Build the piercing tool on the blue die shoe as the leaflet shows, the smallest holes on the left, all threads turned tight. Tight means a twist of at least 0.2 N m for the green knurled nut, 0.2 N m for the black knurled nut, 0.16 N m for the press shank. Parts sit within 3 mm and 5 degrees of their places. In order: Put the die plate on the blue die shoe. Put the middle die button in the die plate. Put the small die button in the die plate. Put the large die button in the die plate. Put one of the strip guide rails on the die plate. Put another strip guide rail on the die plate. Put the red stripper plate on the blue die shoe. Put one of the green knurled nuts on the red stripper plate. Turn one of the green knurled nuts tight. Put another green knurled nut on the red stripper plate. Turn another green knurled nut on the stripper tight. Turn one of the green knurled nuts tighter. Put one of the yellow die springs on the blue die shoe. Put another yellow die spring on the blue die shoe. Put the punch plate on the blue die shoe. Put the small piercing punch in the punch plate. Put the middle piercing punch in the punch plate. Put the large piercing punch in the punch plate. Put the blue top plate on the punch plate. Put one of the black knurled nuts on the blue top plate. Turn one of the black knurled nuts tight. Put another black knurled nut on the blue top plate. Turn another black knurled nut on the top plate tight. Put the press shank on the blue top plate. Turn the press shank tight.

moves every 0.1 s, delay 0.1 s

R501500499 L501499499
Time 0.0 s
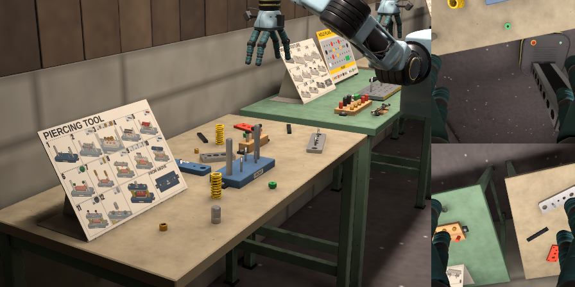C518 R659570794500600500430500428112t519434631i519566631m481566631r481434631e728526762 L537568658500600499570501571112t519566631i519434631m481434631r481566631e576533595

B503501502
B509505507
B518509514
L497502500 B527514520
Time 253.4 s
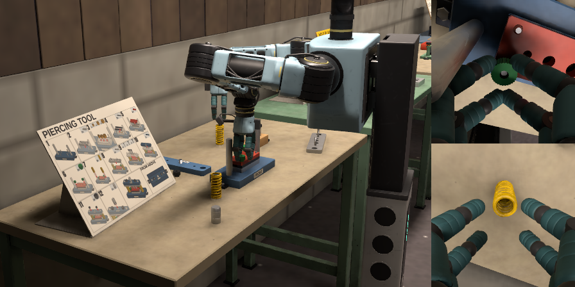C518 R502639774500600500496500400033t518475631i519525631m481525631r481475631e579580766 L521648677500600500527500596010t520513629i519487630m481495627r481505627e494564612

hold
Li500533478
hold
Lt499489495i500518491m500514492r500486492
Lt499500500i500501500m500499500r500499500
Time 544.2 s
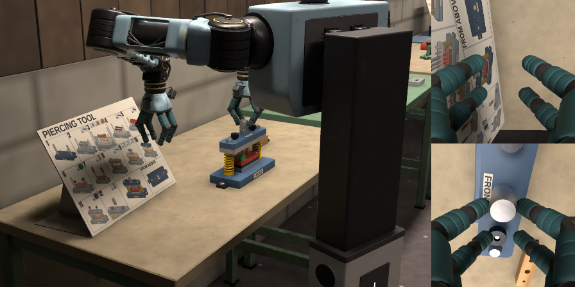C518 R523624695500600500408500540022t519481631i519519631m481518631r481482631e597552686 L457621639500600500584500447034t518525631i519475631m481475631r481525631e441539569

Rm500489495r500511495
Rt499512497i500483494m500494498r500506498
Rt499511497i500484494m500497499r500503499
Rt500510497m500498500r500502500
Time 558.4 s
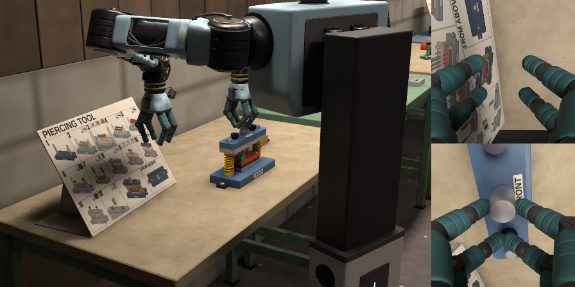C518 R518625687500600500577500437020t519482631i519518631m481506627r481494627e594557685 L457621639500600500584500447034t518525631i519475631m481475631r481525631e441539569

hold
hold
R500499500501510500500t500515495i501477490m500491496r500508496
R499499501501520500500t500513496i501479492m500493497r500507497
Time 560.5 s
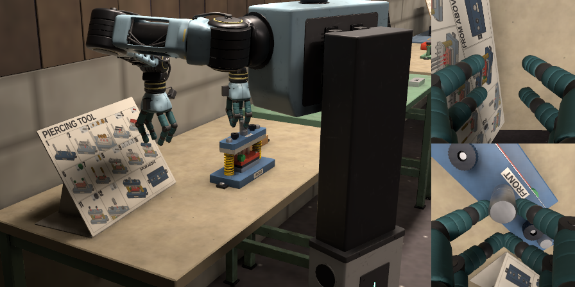C518 R516625689500600500530500404018t518483631i519517631m481505627r481495627e592558684 L457621639500600500585500447034t518525631i519475631m481475631r481525631e441539569

hold
Rt501520491i500469483m500481488r500519488
Rt500507498i500488496m500493497r500507497
Rt500499500i500501500m500501500r500499500
Rt500497500i500503500m500503500r500497500
Rt500495500i500505500m500504500r500495500
Rt501495500i500505499m500510502r500489502
Rt501497500i500503500m500512503r500488503
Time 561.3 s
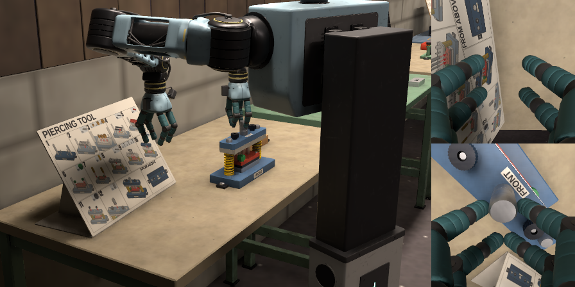C518 R516625689500600500528500404024t517480631i519520631m481508627r481493627e592558684 L457621639500600500584500447034t518525631i519475631m481475631r481525631e441539569

Rt501500500i500501500m500511503r500489503
R501498499t500496500i500504500m500512502r500488502
R501493499i500504500m500509501
R502486500t500496500r500493501
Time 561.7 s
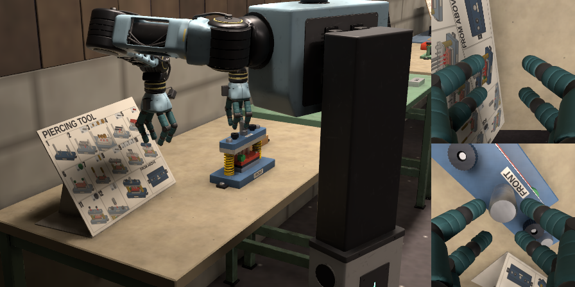C518 R516624689500600500528500404032t518476631i519524631m481522631r481479630e592558684 L457621639500600500584500447034t518525631i519475631m481475631r481525631e441539569

R505472506
R510460514
R517449524m500501500
R521445531
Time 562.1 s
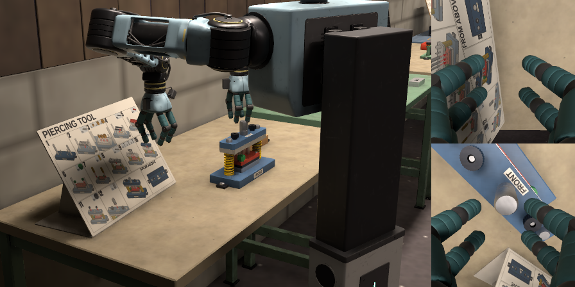C518 R517617691500600500528500404039t518472631i519528631m481527631r481472631e594555685 L457621639500600500584500447034t518525631i519475631m481475631r481525631e441539569

R520445529
R516450522
R509463513
R504477506
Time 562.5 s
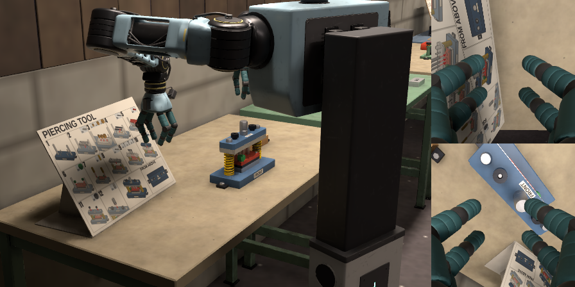C518 R524600700500600500528500404040t518472631i519528631m481528631r481472631e599548686 L457621639500600500585500447034t518525631i519475631m481475631r481525631e441539569

hold
R501495499
hold
hold
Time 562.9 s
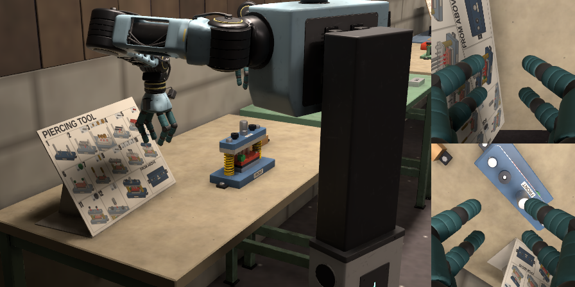C518 R524595702500600500528500404040t518472631i519528631m481528631r481472631e599546686 L457621639500600500585500447034t518525631i519475631m481475631r481525631e441539569

hold
hold
hold
hold
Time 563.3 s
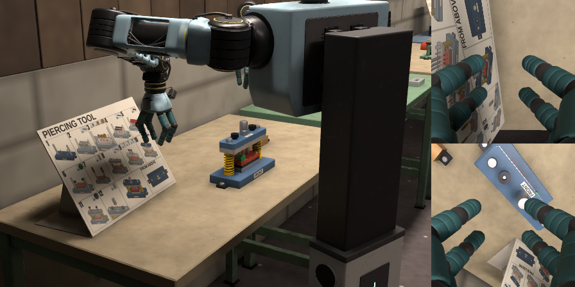C518 R525594702500600500528500404040t518472631i519528631m481528631r481472631e599546686 L457621639500600500584500447034t518525631i519475631m481475631r481525631e441539569

hold
hold
hold
hold
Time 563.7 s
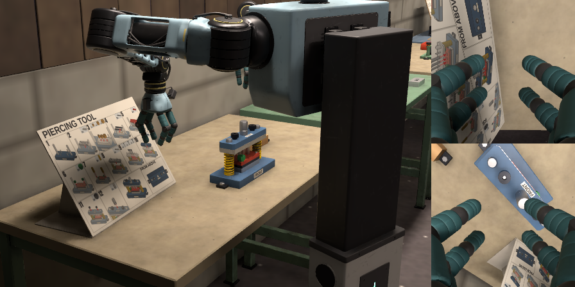C518 R524595702500600500528500404040t518472631i519528631m481528631r481472631e599546686 L457621639500600500584500447034t518525631i519475631m481475631r481525631e441539569

done
